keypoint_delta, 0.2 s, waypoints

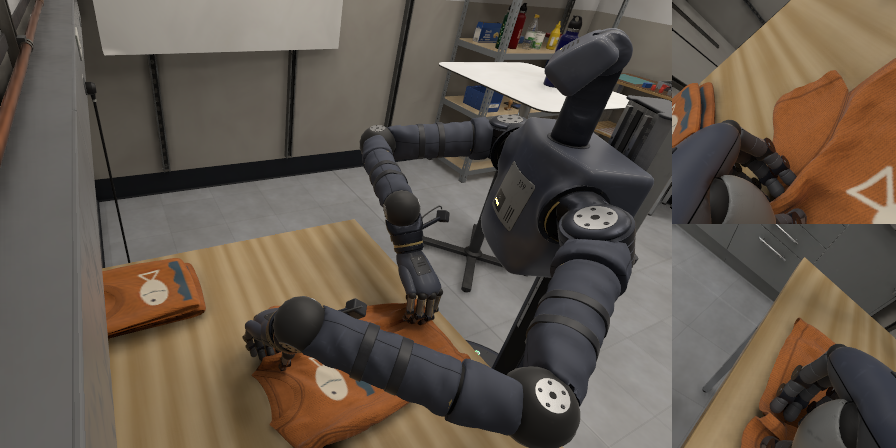R 238 620 628, 0 100 0, 45 0 -89, 20, tips 15 26 125, 21 61 126, 4 62 126, -13 59 122, -28 61 109. L -36 620 490, 0 100 0, 45 0 -89, 19, tips 15 -29 125, 21 -65 125, 4 -61 125, -13 -59 122, -28 -61 109. Base. Camera 637, 6 55 83, 99 -11 0

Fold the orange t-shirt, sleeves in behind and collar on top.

R501502498506500489495500510t500508499i500494500m500495500r500494500l500495500 L501500497496501509504501492t500494500i500504500m500505500r500506500l500505500 B500500500
